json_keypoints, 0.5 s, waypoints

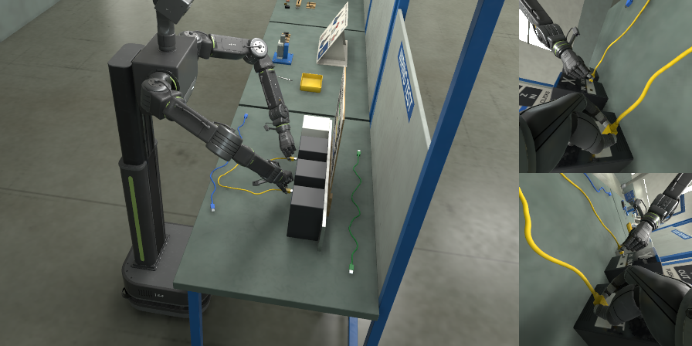R 546 -98 66, 44 2 -90, -1 100 2, 3, tips 14 29 104, 14 52 105, 5 37 52, -9 36 47, -18 36 42. L 537 124 64, 44 -2 -90, -7 100 -6, 4, tips 12 -27 104, 13 -50 105, 5 -38 52, -9 -36 47, -18 -35 43. Base. Camera 603 -1585 1329, -9 78 -62, 99 15 5
{"right": {"points": [492.9, -100.1, 173.7, 545.8, -109.5, 65.8, 545.6, -86.7, 66.1], "thumb": [14.3, 29.2, 104.0], "index": [13.9, 51.7, 105.2], "middle": [5.4, 37.5, 52.3], "ring": [-8.9, 36.1, 46.7], "little": [-18.5, 35.6, 42.4]}, "left": {"points": [483.6, 127.3, 171.4, 535.7, 136.1, 63.0, 537.4, 112.5, 64.5], "thumb": [11.9, -27.5, 104.1], "index": [13.1, -49.9, 105.3], "middle": [5.4, -37.6, 52.4], "ring": [-8.8, -36.1, 47.1], "little": [-18.3, -34.7, 42.7]}, "base": [0.0, 0.0, 0.000]}

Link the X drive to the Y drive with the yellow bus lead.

{"right": {"points": [493.3, -98.2, 172.9, 546.6, -107.9, 65.3, 546.5, -87.9, 65.3], "thumb": [15.3, 50.2, 96.1], "index": [17.9, 27.7, 94.2], "middle": [5.3, 37.5, 52.2], "ring": [-9.1, 36.4, 46.7], "little": [-18.2, 35.6, 42.4]}, "left": {"points": [490.0, 128.2, 171.6, 541.6, 135.2, 63.1, 543.3, 115.3, 64.4], "thumb": [16.0, -49.7, 94.9], "index": [17.7, -27.4, 94.3], "middle": [5.4, -37.1, 53.1], "ring": [-9.0, -36.4, 47.0], "little": [-17.9, -34.7, 42.7]}, "base": [0.3, 0.5, 0.000]}
